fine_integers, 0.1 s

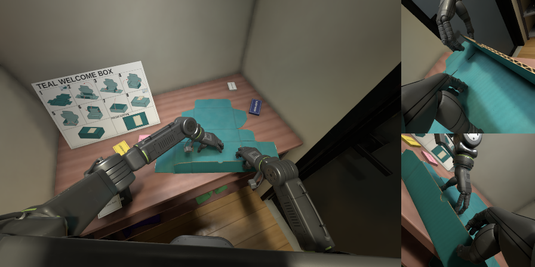R 436 -148 880, 16 9 -98, 86 47 18, 29, tips 14 24 104, 18 65 106, 3 66 105, -10 66 102, -23 68 92. L 508 -19 833, 1 -1 -100, -8 100 -2, 81, tips 13 11 103, 18 -89 104, 4 -91 105, -11 -90 102, -24 -88 86. Base. Head 3 54. Camera 122 4 1505, 58 3 -81, 5 -100 0
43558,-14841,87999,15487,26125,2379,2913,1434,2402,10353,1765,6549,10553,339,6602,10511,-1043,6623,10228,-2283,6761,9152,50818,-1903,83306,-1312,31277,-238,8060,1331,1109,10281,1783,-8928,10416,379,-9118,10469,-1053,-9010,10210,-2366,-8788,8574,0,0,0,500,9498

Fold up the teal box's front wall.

42293,-18538,87059,15646,26522,1647,3950,1079,1488,10450,1765,6849,10553,339,6802,10511,-1043,6823,10228,-2283,7061,9152,50722,-1611,82508,-1321,31367,300,7357,1273,1017,10302,1820,-8944,10425,415,-7962,10741,-1053,-9010,10210,-2366,-8788,8574,-16,-6,-2,496,9497
